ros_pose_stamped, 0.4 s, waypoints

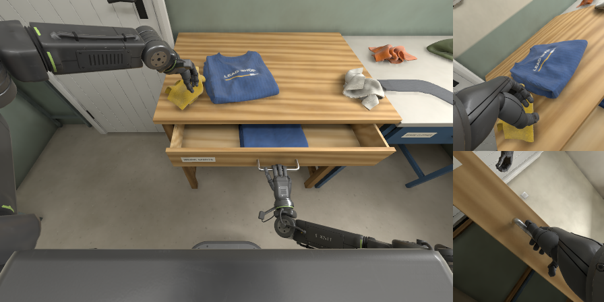R 419 -186 2, 81 0 -59, 59 -1 81, 0, tips 53 81 66, 19 70 89, 4 71 93, -11 70 90, -19 26 64. L 636 113 249, -4 -17 -98, -97 23 0, 20, tips 12 -23 104, 17 -56 105, 3 -56 105, -10 -56 102, -23 -57 92. Base. Head 0 57. Camera 125 -1 639, 54 0 -84, 0 -100 0
right_pose: {position: {x: 0.4189, y: -0.1857, z: 0.0018}, orientation: {x: 0.632, y: 0.629, z: 0.322, w: 0.318}}
right_gripper: {position: 0.0000}
right_thumb: {thumb_x: 0.0532, thumb_y: 0.0815, thumb_z: 0.0661}
right_index: {index_x: 0.0195, index_y: 0.0702, index_z: 0.0887}
right_middle: {middle_x: 0.0038, middle_y: 0.0706, middle_z: 0.0932}
right_ring: {ring_x: -0.0112, ring_y: 0.0700, ring_z: 0.0898}
right_little: {little_x: -0.0189, little_y: 0.0260, little_z: 0.0643}
left_pose: {position: {x: 0.6359, y: 0.1132, z: 0.2487}, orientation: {x: 0.616, y: -0.783, z: 0.054, w: 0.068}}
left_gripper: {position: 0.0199}
left_thumb: {thumb_x: 0.0124, thumb_y: -0.0231, thumb_z: 0.1043}
left_index: {index_x: 0.0175, index_y: -0.0555, index_z: 0.1049}
left_middle: {middle_x: 0.0032, middle_y: -0.0556, middle_z: 0.1055}
left_ring: {ring_x: -0.0103, ring_y: -0.0557, ring_z: 0.1023}
left_little: {little_x: -0.0233, little_y: -0.0570, little_z: 0.0917}
base: {forward: 0.0000, left: 0.0000, turn_left: 0.000}
head: {pan: 0.000, tilt: 1.001}

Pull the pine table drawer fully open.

right_pose: {position: {x: 0.3507, y: -0.1851, z: 0.0015}, orientation: {x: 0.630, y: 0.625, z: 0.326, w: 0.325}}
right_thumb: {thumb_x: 0.0541, thumb_y: 0.0806, thumb_z: 0.0669}
right_index: {index_x: 0.0196, index_y: 0.0678, index_z: 0.0888}
right_middle: {middle_x: 0.0038, middle_y: 0.0706, middle_z: 0.0931}
right_ring: {ring_x: -0.0108, ring_y: 0.0659, ring_z: 0.0890}
left_pose: {position: {x: 0.6354, y: 0.1135, z: 0.2491}, orientation: {x: 0.616, y: -0.783, z: 0.054, w: 0.068}}
left_thumb: {thumb_x: 0.0124, thumb_y: -0.0230, thumb_z: 0.1043}
left_index: {index_x: 0.0175, index_y: -0.0563, index_z: 0.1049}
left_middle: {middle_x: 0.0035, middle_y: -0.0554, middle_z: 0.1054}
left_ring: {ring_x: -0.0106, ring_y: -0.0552, ring_z: 0.1022}
left_little: {little_x: -0.0233, little_y: -0.0571, little_z: 0.0916}
base: {forward: 0.0002, left: 0.0000, turn_left: 0.000}
